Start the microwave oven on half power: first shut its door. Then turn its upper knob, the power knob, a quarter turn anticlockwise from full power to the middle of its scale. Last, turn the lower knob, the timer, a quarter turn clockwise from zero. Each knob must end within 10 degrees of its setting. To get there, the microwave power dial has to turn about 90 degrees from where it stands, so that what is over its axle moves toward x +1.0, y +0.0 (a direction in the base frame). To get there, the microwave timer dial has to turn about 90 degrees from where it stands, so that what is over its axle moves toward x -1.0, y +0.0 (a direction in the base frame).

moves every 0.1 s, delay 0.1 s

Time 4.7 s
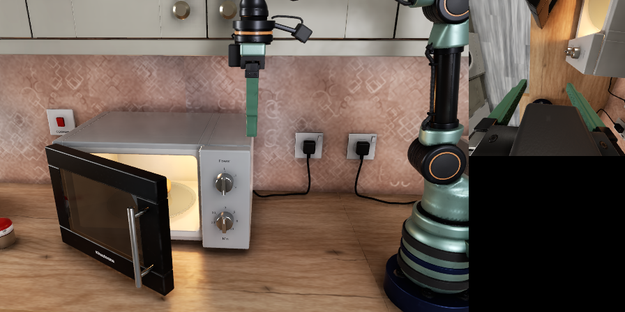C520 R508546408500600500507500600080

hold
R496501498
R491502494500501501500
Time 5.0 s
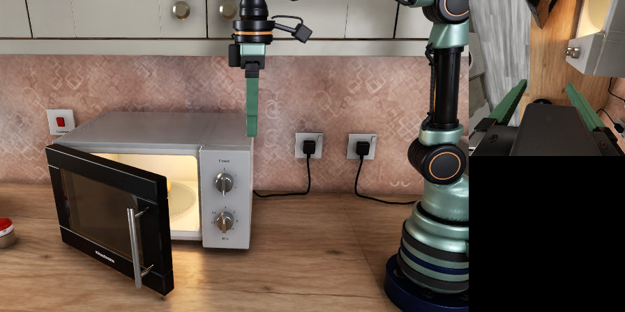C520 R507546408500600500507500600080

R483504488500502503500
R474506483500502504500
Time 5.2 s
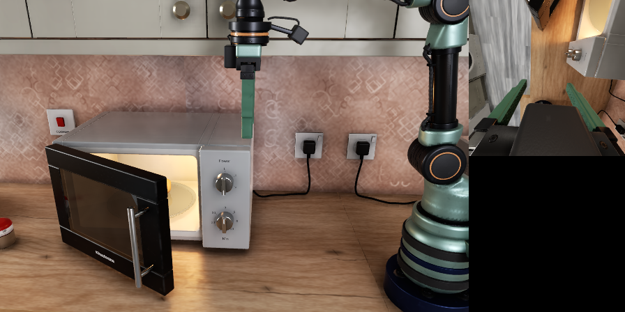C520 R503547406498600500508500600080

R466508478500503505500
R460510474499504506500
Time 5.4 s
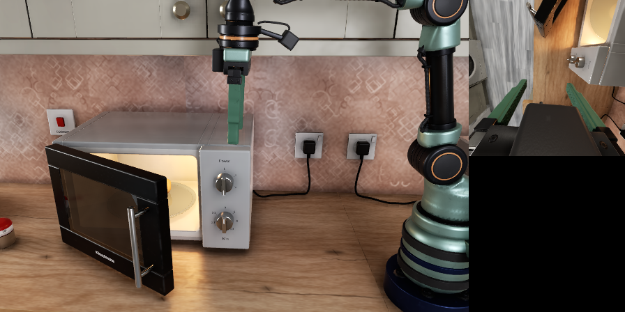C520 R496548401495600500510501599080

R456510471499505506500
R455511469498506506500
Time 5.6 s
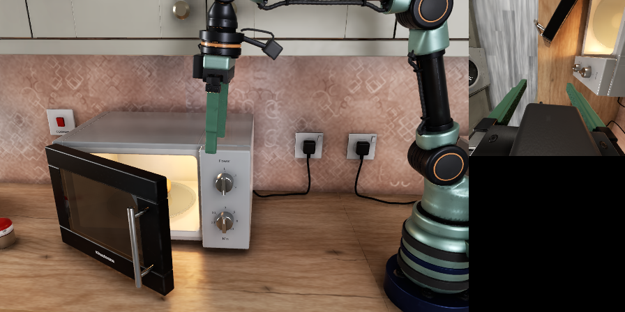C520 R486551394491600499514502599080

R455511470498507507500
R454510470497508507500
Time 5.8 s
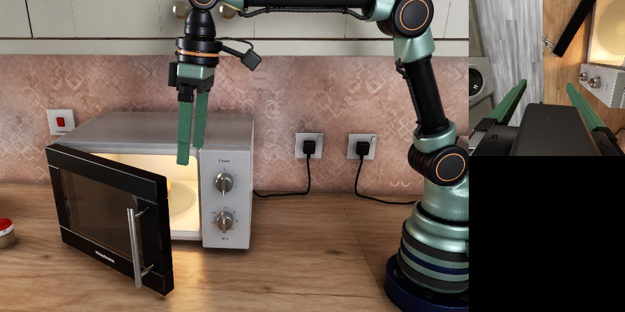C520 R477553388486599498519504598080

R455511471497508507500
R457514473497507506500
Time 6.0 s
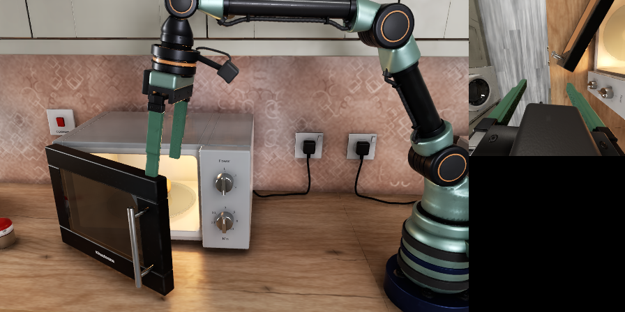C520 R467556381482598497525507597080

R462519482497506505500
R469524495498504504500
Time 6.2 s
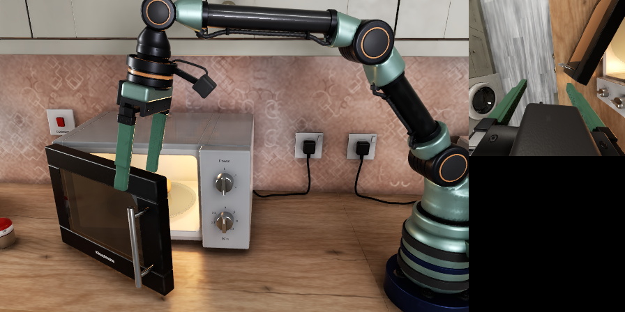C520 R459560377478598496529510595080

R478526505500502502500
R487524513501501500500
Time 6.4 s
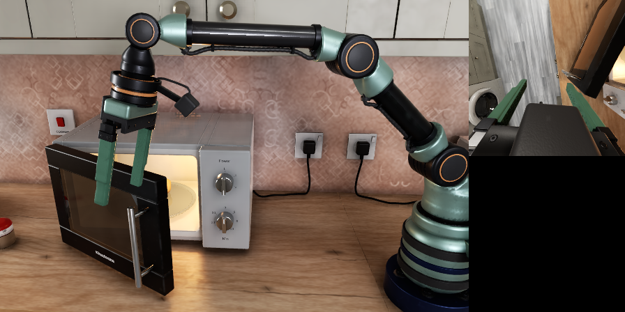C520 R453566378477597496530511595080

R496518518501500497500
R506511521501500494500
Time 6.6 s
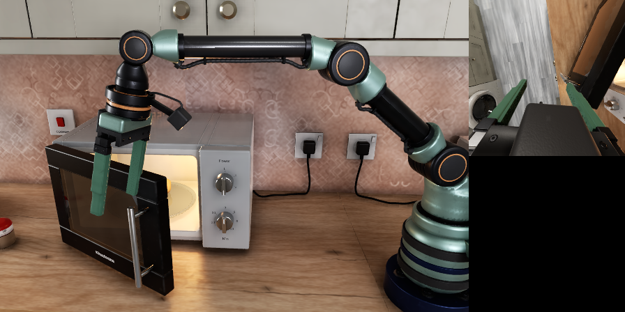C520 R452570382479598497531509595080

R513506525502499492500
R518503529502497491500
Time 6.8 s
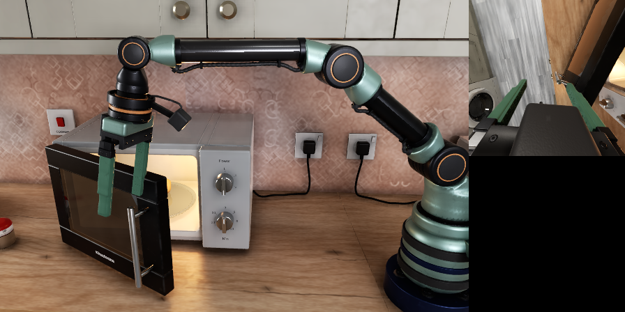C520 R455571387485599498531506595079

R520502532502496491500
R521501532501494491500
